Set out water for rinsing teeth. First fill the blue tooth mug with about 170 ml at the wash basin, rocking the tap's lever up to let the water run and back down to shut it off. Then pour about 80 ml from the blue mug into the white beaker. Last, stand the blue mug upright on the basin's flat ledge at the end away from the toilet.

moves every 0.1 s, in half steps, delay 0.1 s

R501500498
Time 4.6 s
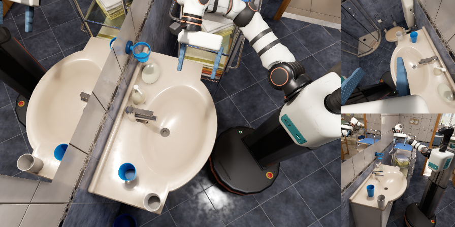C570 R507670349481564425404506529096e566675410

R501504498
R502518496e500520500
R502534496e502532501
R501546498e496552498
R501552498e485570494
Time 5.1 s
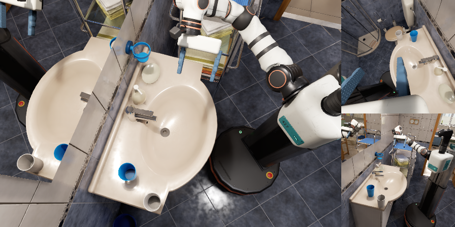C570 R507676349481564425405506529096e566680410

R501546498e490560497
R502538496e500542500
R504536497e504534502
R504528497e512514504
R501514498e512500504
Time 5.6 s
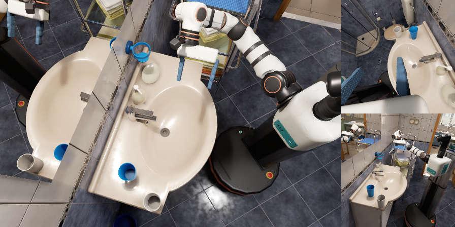C570 R507688349481564425405506529096e565694410

hold
hold
hold
R498500495499500502500
R492500489497500505500
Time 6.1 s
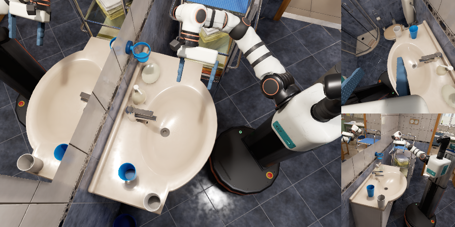C570 R507689349481564425404506529096e566694410

R484502483493500510500
R474502473488498514500
R465500464485498519500
R457498457483500525500
R452496450477502531500
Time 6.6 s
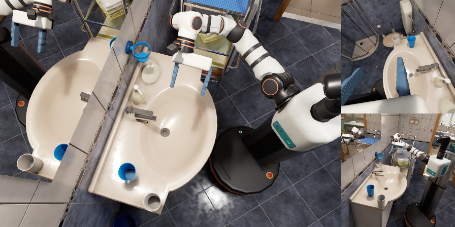C570 R500689342474553419404496528096e564697409

R448492448473506535500
R445486449469508538500e475556483
R445482451468512540500e482550484
R446478456466518543500e483558480
R448472466463522544500e484566474
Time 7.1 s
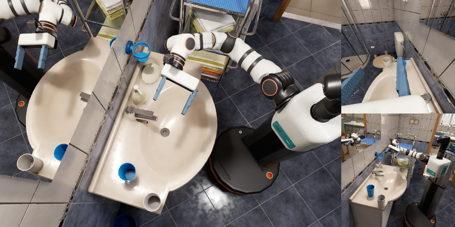C570 R484686328452512413415470543096e558714405

R450470478463530541500
R455472495463538540500
R462476512463544537500
R471482530463550532500
R480492546465556524500
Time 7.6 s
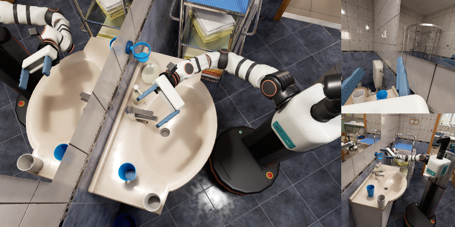C570 R473679328430468436446465577096e557729398

R488504562467560516500
R497518575467564507500
R507536585467564498500
R512560590467564485500
R513588588464560470500
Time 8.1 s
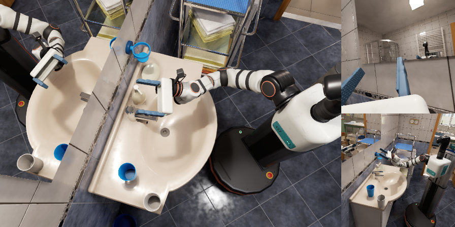C570 R471687351412453504508493599096e562750383

R513620570466552453500
R515644544469538439500
R519656515471524431500
R523650487475510431500
R526634464480498435500
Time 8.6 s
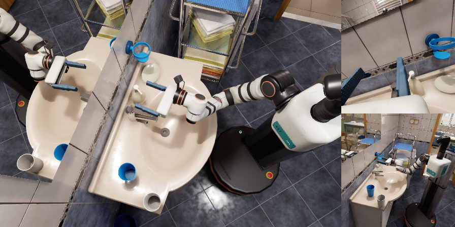C570 R475721361407504538538504593096e569761367

R530612452482492443500
R530590450486488454500
R529568454490486463500
R523546465492488473500
R515526476493494483500
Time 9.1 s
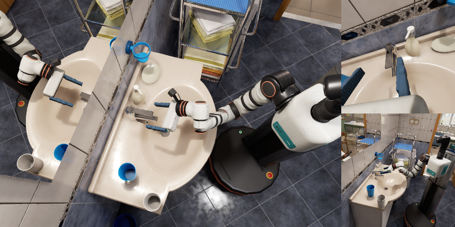C570 R482747349416548526529499596096e574766352

R507512490497498492500
R502502496
hold
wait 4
R504498497
hold
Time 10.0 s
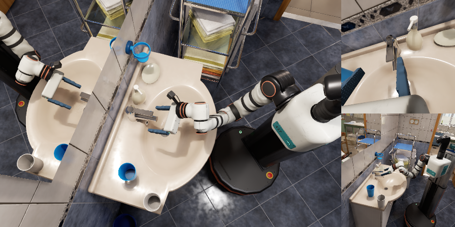C570 R483750347419553523527500596096e575765350

hold
R503498499
hold
R500500500500500500491
R495504502
R486510502500500500466
R472516506
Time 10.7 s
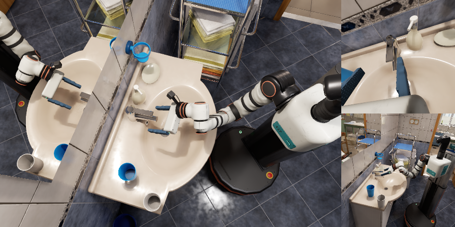C570 R483750347419553523527500596095e574765350

R462520507499500502468
R464520504
R473514499500500500487
R486506493
R496500487
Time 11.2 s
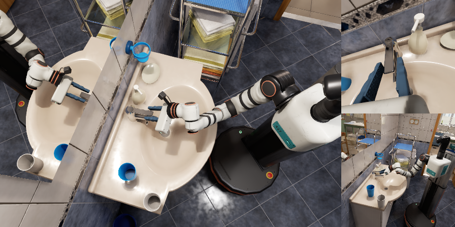C570 R474755349419554523528500596034e570764354

hold
hold
hold
R503500499502498501483
hold
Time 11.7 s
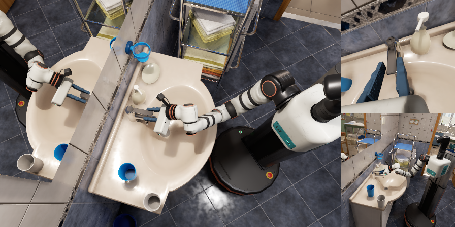C570 R473756347419553523527500596034e570764352

hold
R501498498
hold
hold
R501496498498500499500
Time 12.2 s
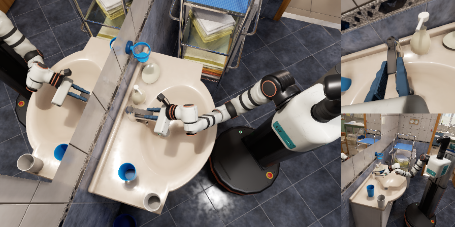C570 R473756347419553523527499596024e570764352

R500492500497500494490
R497488501496500487500
R496484500495500484500
R495484502495500484500
R495486502496500487500
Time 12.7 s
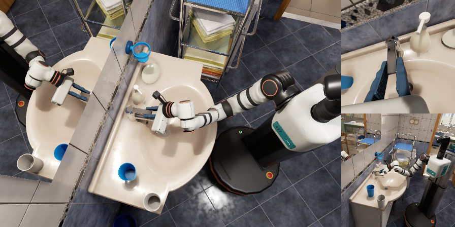C570 R472754347426564521527500596024e564760352

R495490502497500492500
R497494501
hold
hold
R500496500501500503520
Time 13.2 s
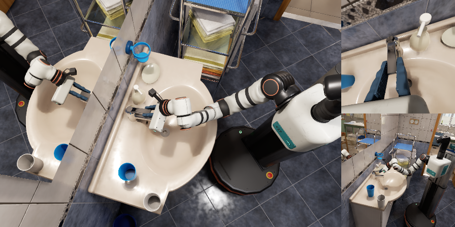C570 R472752347430569520527500596024e559757351

hold
hold
hold
R503498499
R506496505
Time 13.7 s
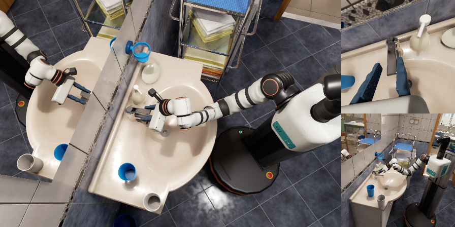C570 R471752348430568520527500596044e559757351

R515490510
R528476503
R539466491500498500506
R538462479
R530464464499494497519
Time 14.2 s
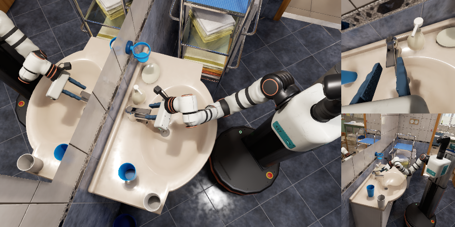C570 R478745347429568519526500597050e560757350

R518470440497488496500
R505480417498484495514
R491496401498482495500
R481510393499480497514
R476520395498480499500
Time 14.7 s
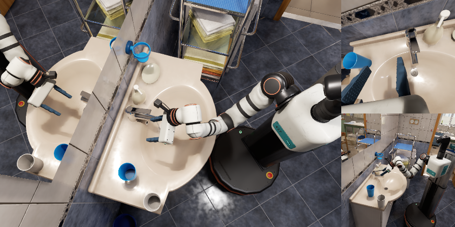C570 R478743324430571508511501599088e561752329

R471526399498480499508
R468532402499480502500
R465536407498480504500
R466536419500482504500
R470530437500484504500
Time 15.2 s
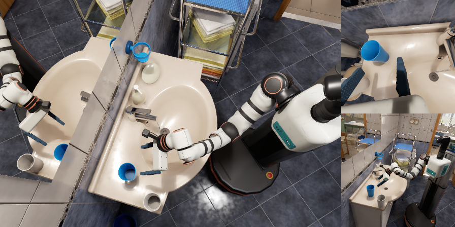C570 R468752298430571496494500600096e562746319

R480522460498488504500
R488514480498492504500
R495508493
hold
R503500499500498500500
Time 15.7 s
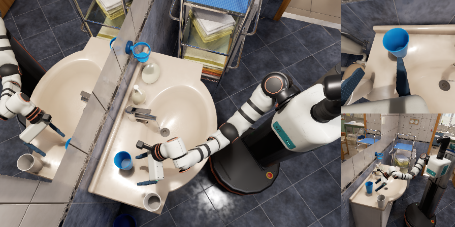C570 R464756293429570492488500599096e561744319

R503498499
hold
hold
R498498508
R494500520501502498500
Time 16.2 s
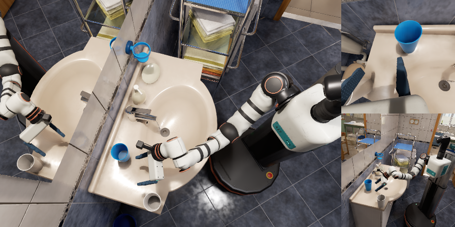C570 R464755293429570491488500599096e560745319

R488500536500504496500
R483500550500506496500
R479498557500506500500
R478496554501504503500
R483496541500504504500
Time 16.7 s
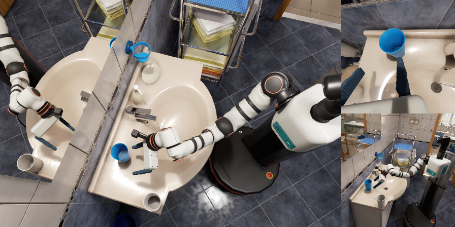C570 R459756305430571494492500600096e556745325

R492496523
R499498511
hold
hold
hold
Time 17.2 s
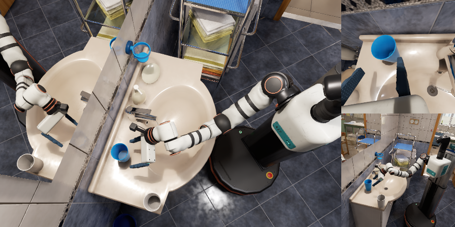C570 R457755310429570495493500600096e554746329

R502498501
R503498504501500498500
R500500509501502498500
R495500513
R496498512499502502500
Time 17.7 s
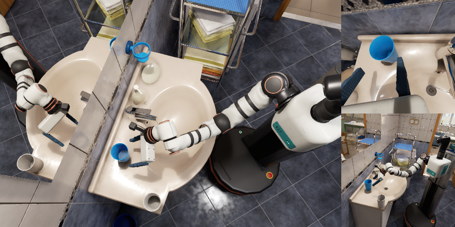C570 R457756311429571496494500600096e554746330

R498496508
R501496503501502503500
hold
hold
hold
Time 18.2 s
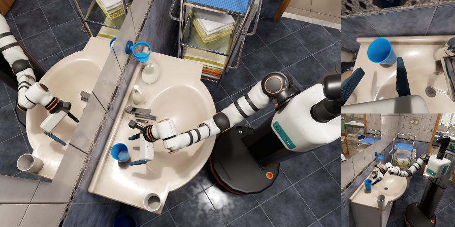C570 R456755313428570497495500600096e554746331

R496506498
R488514498
R475524496
R465534493
R459540492
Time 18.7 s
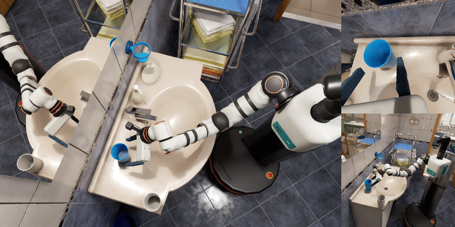C570 R451760312428570497495500600096e552744331

R456540493499498502500
R463534494
R474524493499498502490
R489512487
R498502483
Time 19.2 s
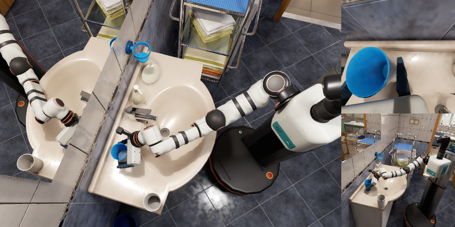C570 R441770311428570497495500600087e546734329

R502498488
hold
hold
R503498499500500500460
R503498499500500500460
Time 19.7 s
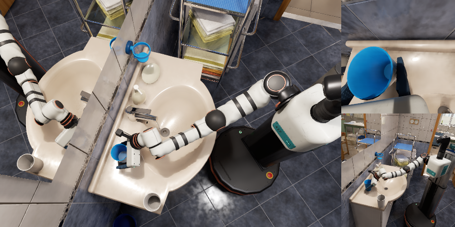C570 R441770309428570496495500600085e545731328

R503496499500500500460
R504496500500500500460
R504496500500500500490
R503488499500500500490
R503478499500500500490
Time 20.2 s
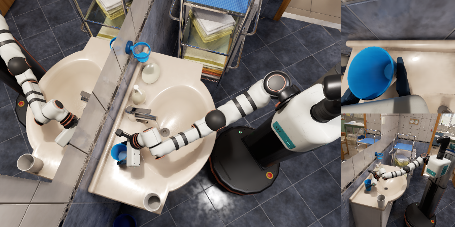C570 R441770309429570496495500600068e545731328

R510474503
R518474505
R528478508
R536484510
R545492512
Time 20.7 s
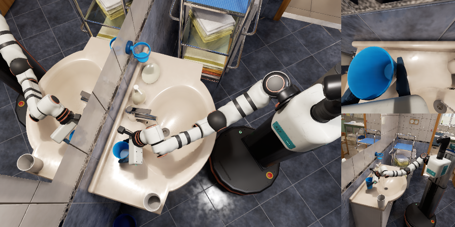C570 R445764310428570496494500600068e547736329

R551496515
R558502519502500501500
R563512522
R570526525500498500500
R574542527
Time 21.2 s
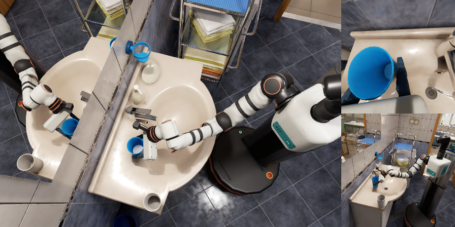C570 R462766316428569494492500600068e561755335

R572556531501498498500
R567566531
R561572534501498498500
R556572540501496498500
R542564545500496500500
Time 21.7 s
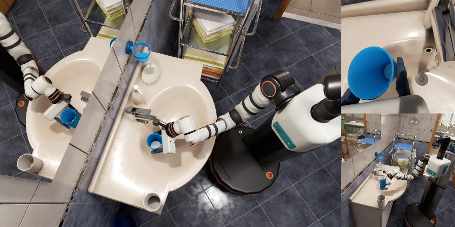C570 R478781324429570493490500600068e576765344

R529554549500496500500
R511538556
R499522563
R492516566
R492512563
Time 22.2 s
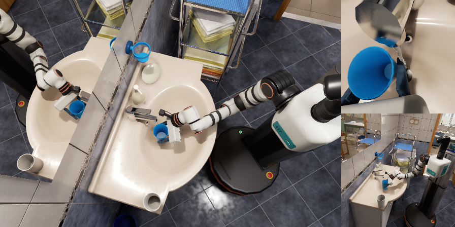C570 R482793340429570491488501599068e584768364

R495508545502500501500
R498504526
R501500512
hold
hold
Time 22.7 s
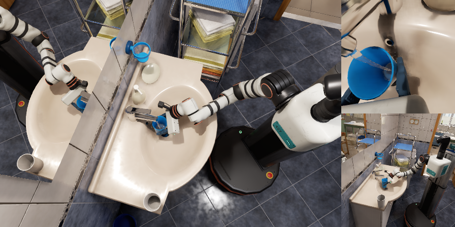C570 R481794349429569491488500599068e583764377

R501500498
hold
hold
hold
hold
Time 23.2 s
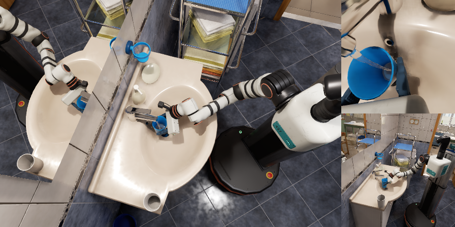C570 R481795349429569491488500599068e583764376

hold
hold
hold
hold
hold
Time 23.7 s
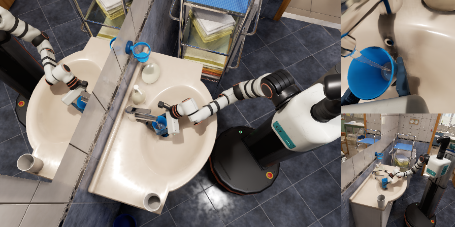C570 R481795349429569491488500599068e583764376

hold
hold
hold
hold
hold
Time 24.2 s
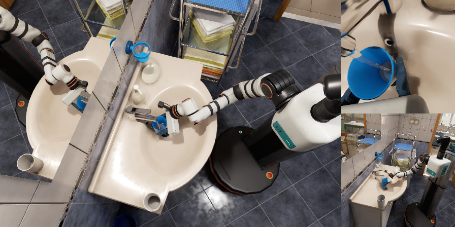C570 R481795349429569491488500599068e583764376

hold
hold
hold
hold
hold
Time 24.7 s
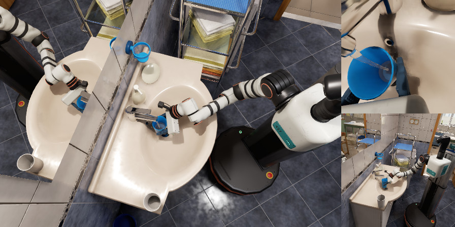C570 R481795349429569491488500599068e583764376

hold
hold
hold
hold
hold
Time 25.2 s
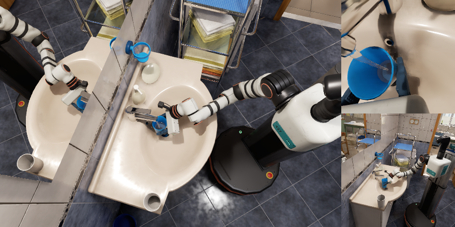C570 R481795349429569491488500599068e583764376

hold
hold
hold
hold
hold
